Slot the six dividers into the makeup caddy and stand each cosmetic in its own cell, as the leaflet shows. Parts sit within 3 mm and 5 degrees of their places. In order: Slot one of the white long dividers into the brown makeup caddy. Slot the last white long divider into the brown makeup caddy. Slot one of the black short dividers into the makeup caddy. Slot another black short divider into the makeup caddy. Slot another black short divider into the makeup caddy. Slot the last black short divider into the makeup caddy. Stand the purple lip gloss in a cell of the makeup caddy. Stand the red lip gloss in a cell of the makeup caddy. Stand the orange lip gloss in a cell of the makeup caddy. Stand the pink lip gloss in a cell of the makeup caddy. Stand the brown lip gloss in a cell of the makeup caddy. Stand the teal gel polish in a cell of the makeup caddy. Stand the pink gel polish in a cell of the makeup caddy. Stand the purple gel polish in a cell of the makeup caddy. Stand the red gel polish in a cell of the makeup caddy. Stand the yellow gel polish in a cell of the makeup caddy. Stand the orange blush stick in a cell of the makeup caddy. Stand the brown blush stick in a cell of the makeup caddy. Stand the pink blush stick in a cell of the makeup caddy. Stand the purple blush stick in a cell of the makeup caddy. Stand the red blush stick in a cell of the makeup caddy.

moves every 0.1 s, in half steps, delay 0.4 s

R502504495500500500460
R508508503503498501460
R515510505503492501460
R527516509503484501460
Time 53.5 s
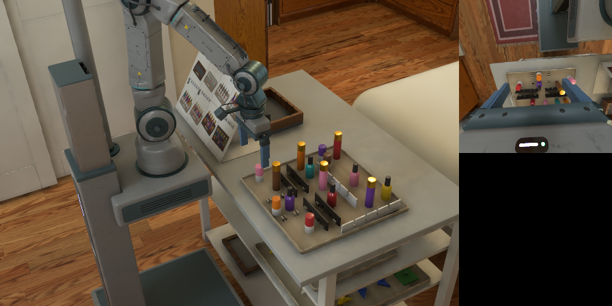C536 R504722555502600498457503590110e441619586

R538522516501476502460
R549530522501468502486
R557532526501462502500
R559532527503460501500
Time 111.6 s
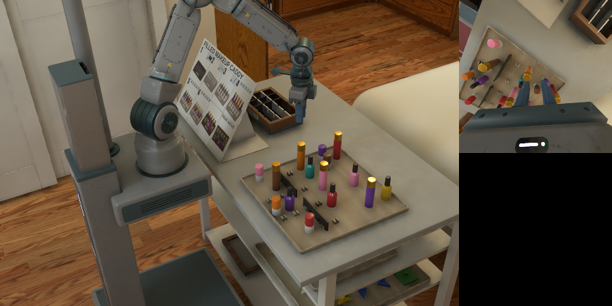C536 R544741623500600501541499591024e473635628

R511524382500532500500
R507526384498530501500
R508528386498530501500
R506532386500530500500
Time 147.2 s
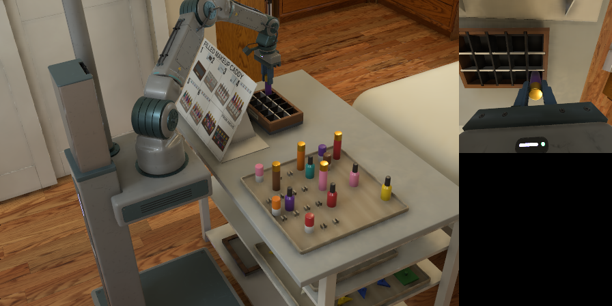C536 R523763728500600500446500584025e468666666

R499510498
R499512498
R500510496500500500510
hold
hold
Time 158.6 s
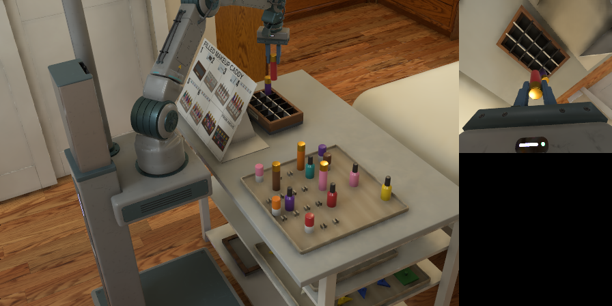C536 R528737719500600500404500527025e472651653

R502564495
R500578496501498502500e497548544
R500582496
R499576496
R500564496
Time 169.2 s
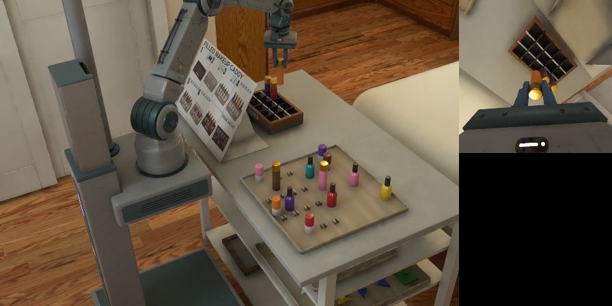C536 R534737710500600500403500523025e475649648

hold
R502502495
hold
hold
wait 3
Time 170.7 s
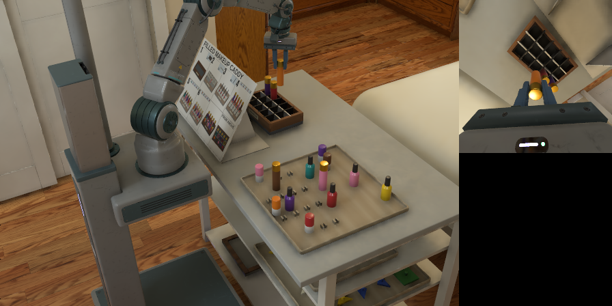C536 R534739709500600500403500523025e475649649

R500564496
R500544496
R501526497
R501510497
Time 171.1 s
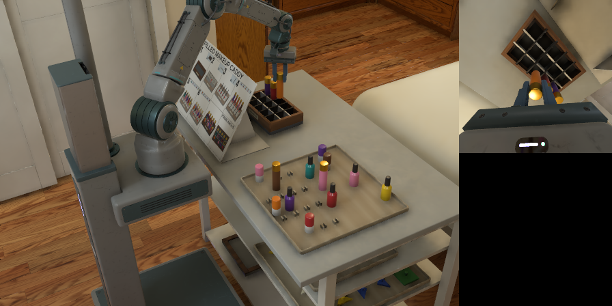C536 R534753709500600500403500523025e476653652

hold
hold
hold
hold
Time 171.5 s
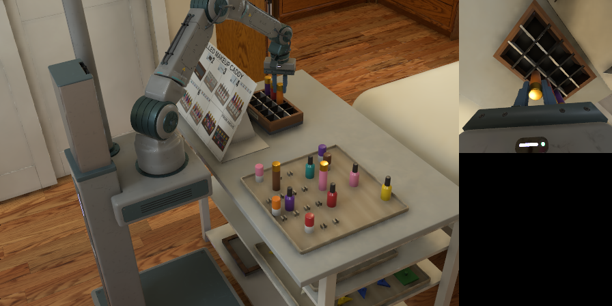C536 R534763709500600500403500523025e479657654

R499504498
R499508498
R499512498
R499510498501498502510
hold
R500502496500500500500
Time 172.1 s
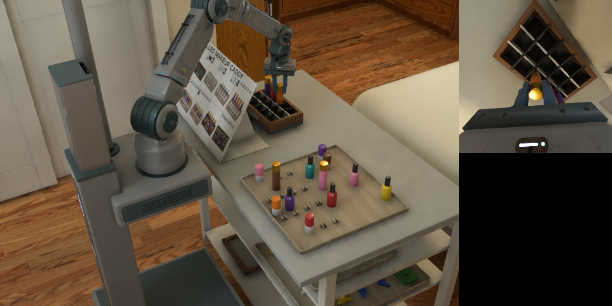C536 R534763709500600500403500523025e479657654

R500502496
R501500497
R501490497
R501476497
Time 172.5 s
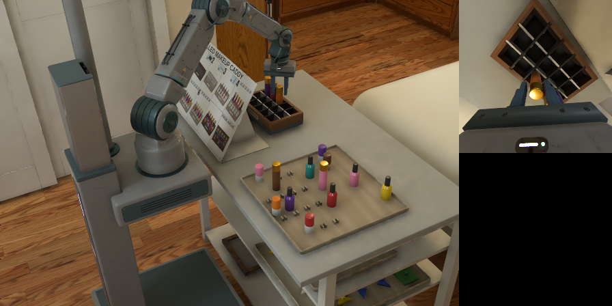C536 R533764709500600500402500522035e479658655

R500452496
R502434489
R509438467
R514460441500500500511
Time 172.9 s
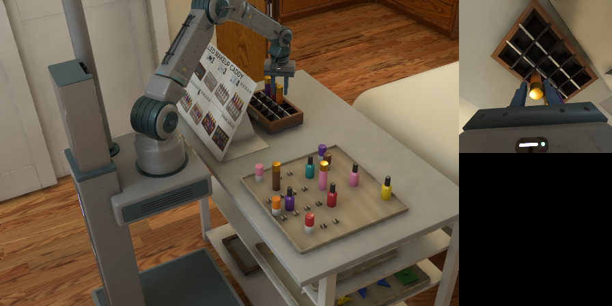C536 R533764709500600500403500522035e479658655

R519484416e488480485
R522498400e491480482
R526504389e498480477
R526506388e501480474
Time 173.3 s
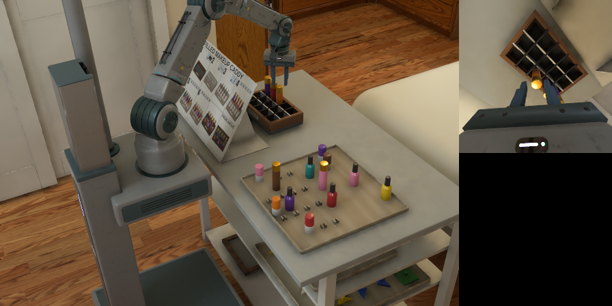C536 R534752706500600500403500522035e477652650

R526506388e501482474
R526506388e501484474
R528504387e501486474
R526506388e501486474
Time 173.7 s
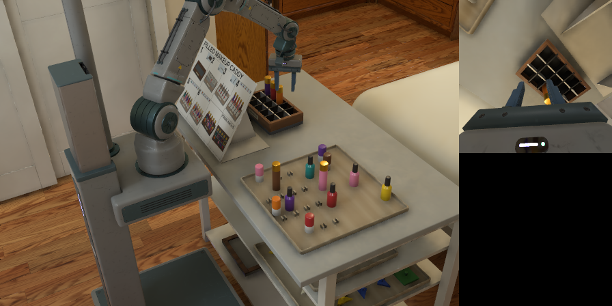C536 R538750688500600500403500523046e477645642

R526506388e502488476
R526506388
R528506387
R526506388
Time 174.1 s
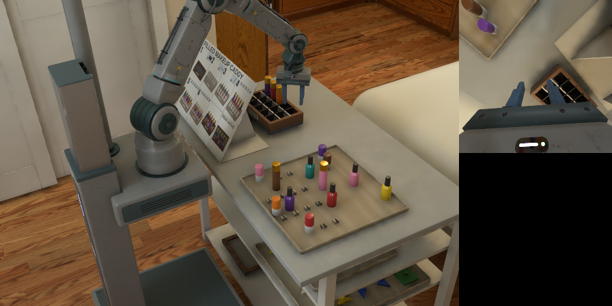C536 R542751665500600500403500523046e480640632

R526506388
R526506389500498500500
R526506389
R526506388
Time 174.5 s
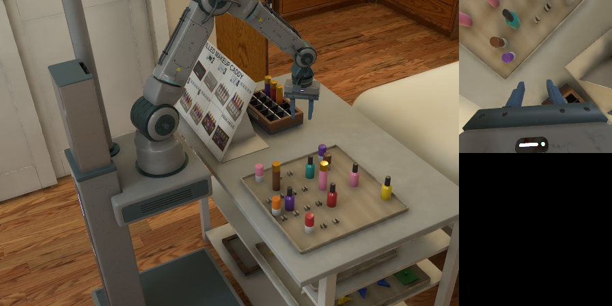C536 R547752643500600500403500523046e483638622

R526506388
R525506392e504498483
R523506403
R519506420
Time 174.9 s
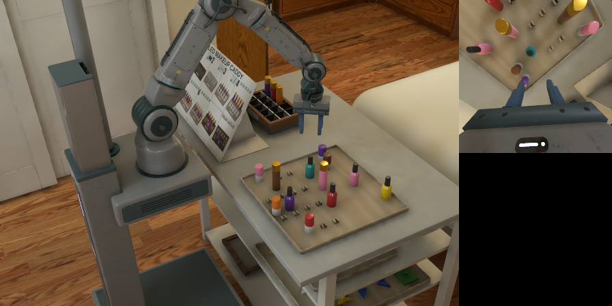C536 R552752620500600500402500522046e488637612

R511504444
R503500469
R496498489
R491496499
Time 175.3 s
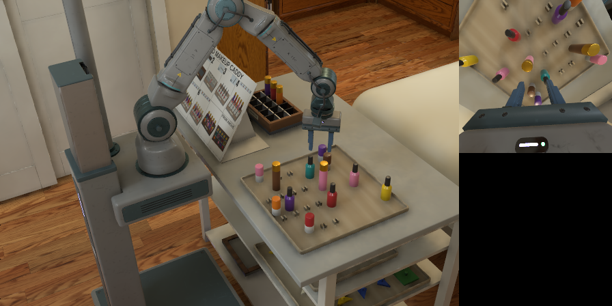C536 R557753599500600500402500522046e493639604

hold
hold
hold
hold
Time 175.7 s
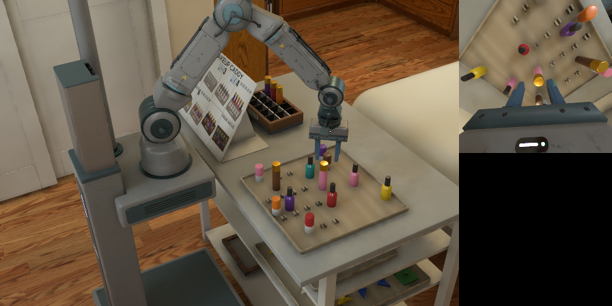C536 R560755590499600500402499522046e493639601

hold
hold
hold
hold
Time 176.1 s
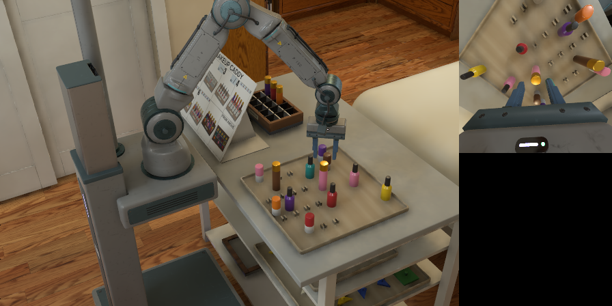C536 R558753591500600500402500522046e489636602

hold
hold
R492498501
R488496502
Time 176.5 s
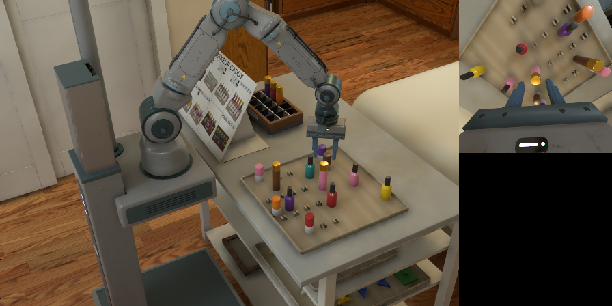C536 R558754591500600500402500522046e491637602

hold
R495500498
hold
hold
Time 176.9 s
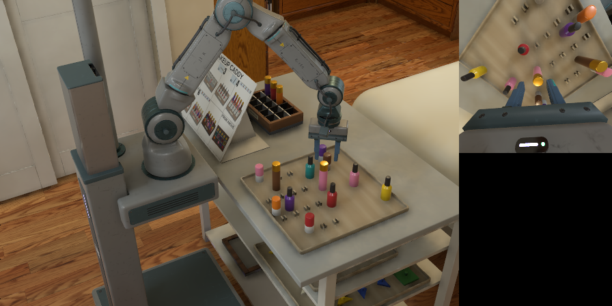C536 R559754590499600500402499522046e490637602

R499510498
R496520500
R492534501
R494544500
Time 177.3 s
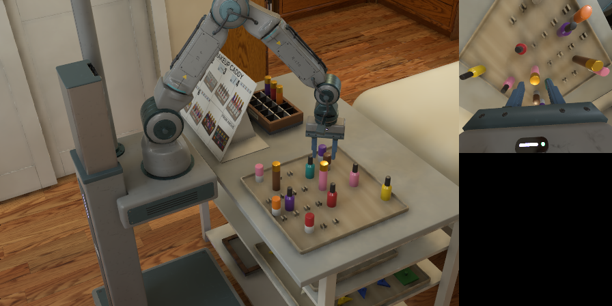C536 R558753591500600500402500522046e489636602

R497548499
R499546498
R499534498
R497520499
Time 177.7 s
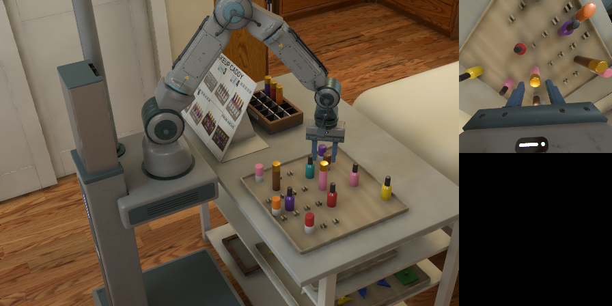C536 R557757591500600500402500522046e491637602

R497508499
hold
hold
R497502497500500500460
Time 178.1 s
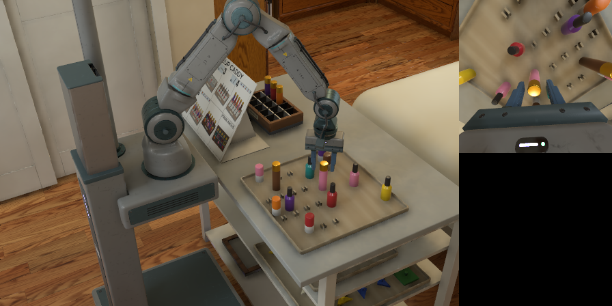C536 R558766592500600500402500522046e496641602

R497502497500500500460
R497502499500500500472
R499502498
hold
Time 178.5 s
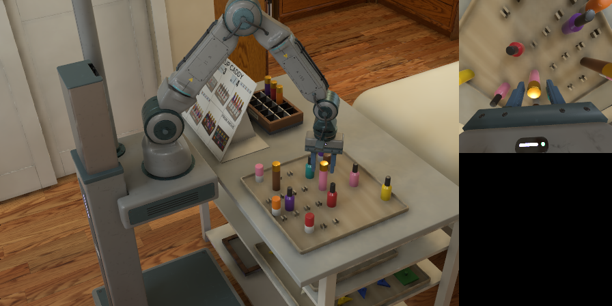C536 R557767592500600500402500522046e496641602

hold
hold
hold
hold
hold
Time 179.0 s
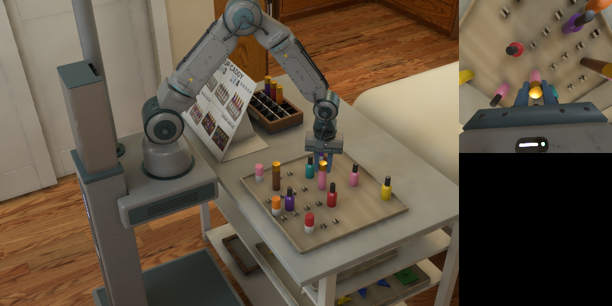C536 R557767592500600500402500522025e496641602

R499490496
R499472498
R498442501
R497416503
R494400517
R491400538
R486418565e468488534
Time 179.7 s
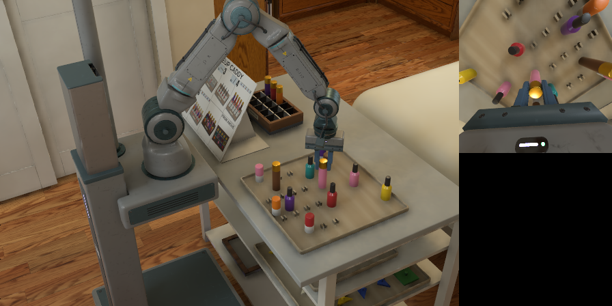C536 R558763592500600500402500522025e495640602

R482440588e478496543
R478466605
R478484611500498500500
R477496614
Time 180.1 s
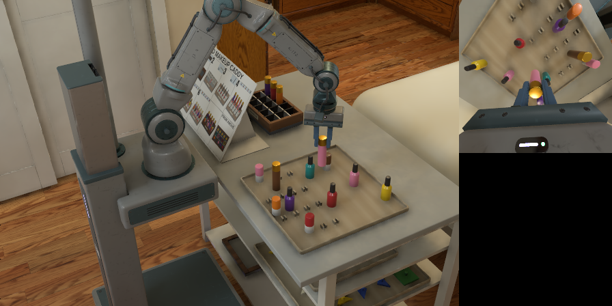C536 R557743597500600500402500522025e483632603

R477500614
R476502612
R478502611
R481502612
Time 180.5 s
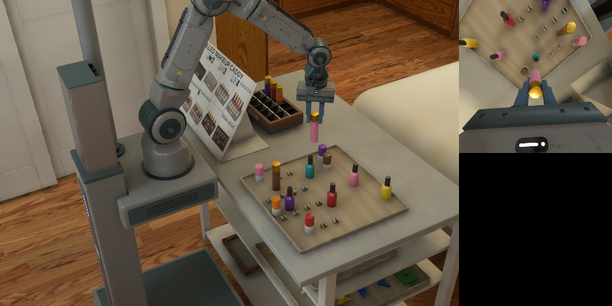C536 R553737619500600499402500521025e475630609

R480502610
R481502608
R484504609503498501500e512536570
R487504607
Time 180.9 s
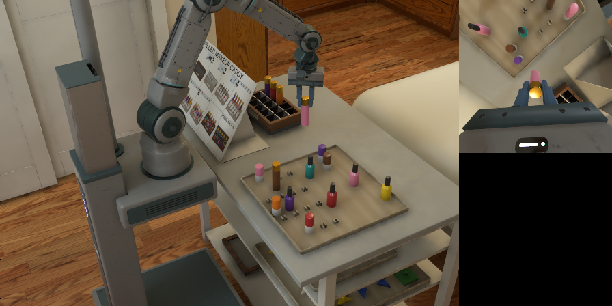C536 R548737643500600499402500521025e474631617

R489504607
R492504603
R493506599
R483502596
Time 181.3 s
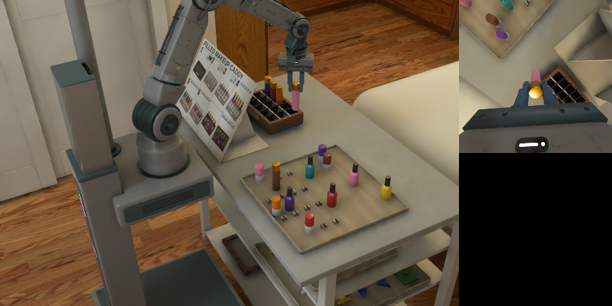C536 R543736667500600499402500520025e475635626

R479500585500498500500
R485498557
R494502530
R503502507
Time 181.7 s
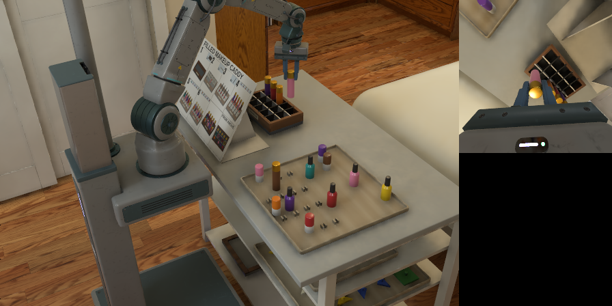C536 R541737689499600500402499520025e477641637

hold
hold
hold
hold
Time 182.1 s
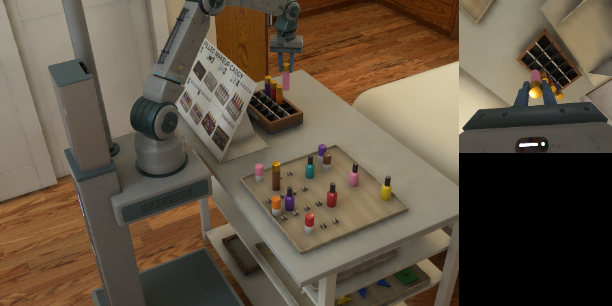C536 R538737700500600500402500520025e477646643

hold
hold
R503500497
hold
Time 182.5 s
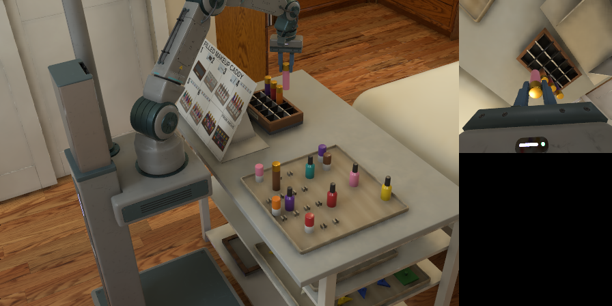C536 R538737700500600500402500519025e477646643

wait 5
R500512496
R499526496
R499546496
R499564496
R499578496
